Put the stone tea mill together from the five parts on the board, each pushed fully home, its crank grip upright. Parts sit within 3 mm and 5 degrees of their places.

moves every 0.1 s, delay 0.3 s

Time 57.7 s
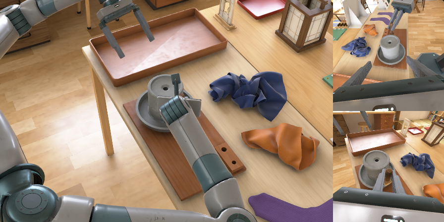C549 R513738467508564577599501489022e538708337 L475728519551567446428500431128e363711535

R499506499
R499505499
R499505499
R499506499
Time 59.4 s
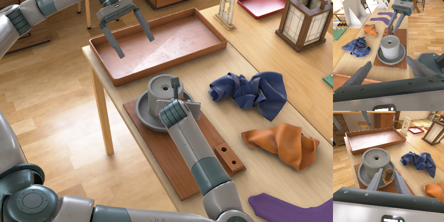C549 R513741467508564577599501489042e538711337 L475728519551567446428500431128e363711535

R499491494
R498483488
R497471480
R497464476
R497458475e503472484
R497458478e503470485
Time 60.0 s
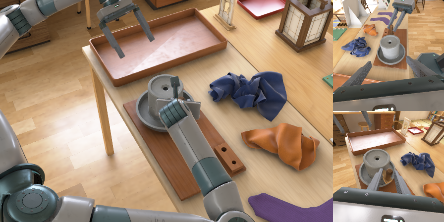C549 R513739466508564577599501489042e538710336 L475728519551567446428500431128e363711535

R497463482e501475491
R498471487e500482495
R499483493
hold
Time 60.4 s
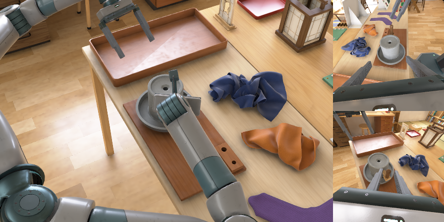C549 R512724457508563577599500489042e539701330 L475727519551567446428500431128e363711535

hold
hold
R499499499
hold
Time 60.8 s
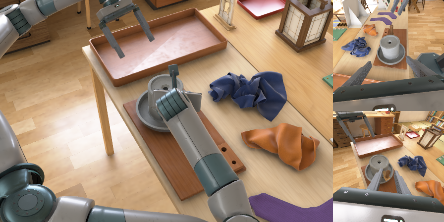C549 R512718455508564577599500489042e539696328 L475728519551567446428500431128e363710535

hold
hold
hold
hold
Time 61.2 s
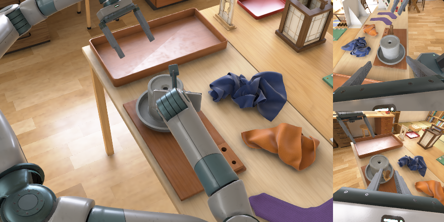C549 R512718455508564577599501489042e539696328 L475727519551567446428500431128e363710535

hold
hold
hold
hold
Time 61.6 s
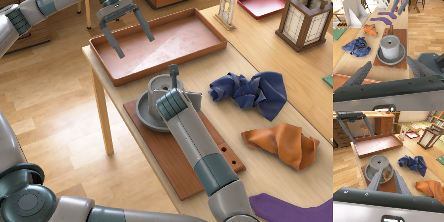C549 R512718455508564577599501489042e539696328 L475727519551567446428500431128e363710535

done
